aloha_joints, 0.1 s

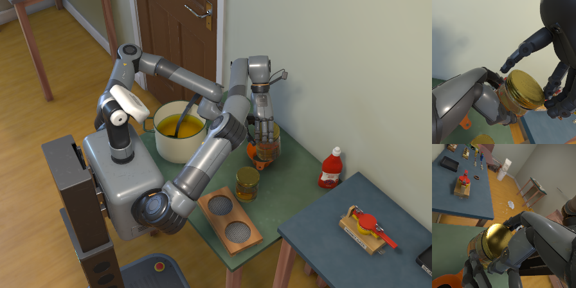R joints 122 12 -106 55 128 -116 171, 571 10 348, 2 -1 -100, -43 -90 0, 94, tips 20 -4 124, 29 107 123, 6 106 125, -18 102 121. L joints 70 77 -74 116 -142 12 -46, 570 24 284, 12 -93 -36, -99 -15 5, 75, tips 18 -7 124, 28 -100 125, 6 -98 125, -17 -92 121. Torso joints 608. Base. Camera -177 -966 1644, 32 57 -75, 88 -48 1
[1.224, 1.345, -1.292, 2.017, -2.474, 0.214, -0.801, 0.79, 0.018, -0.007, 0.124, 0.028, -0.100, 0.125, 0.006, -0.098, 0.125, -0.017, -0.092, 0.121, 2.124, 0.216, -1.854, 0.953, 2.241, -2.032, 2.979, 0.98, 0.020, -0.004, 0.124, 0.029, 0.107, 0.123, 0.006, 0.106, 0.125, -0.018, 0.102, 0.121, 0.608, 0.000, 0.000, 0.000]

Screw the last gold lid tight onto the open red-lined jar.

[1.219, 1.347, -1.282, 2.022, -2.477, 0.217, -0.798, 0.63, 0.022, -0.016, 0.124, 0.029, -0.095, 0.126, 0.003, -0.094, 0.125, -0.017, -0.094, 0.121, 2.124, 0.216, -1.852, 0.956, 2.243, -2.033, 2.982, 1.00, 0.018, -0.012, 0.122, 0.029, 0.108, 0.123, 0.006, 0.106, 0.124, -0.018, 0.107, 0.121, 0.608, 0.000, 0.000, 0.000]
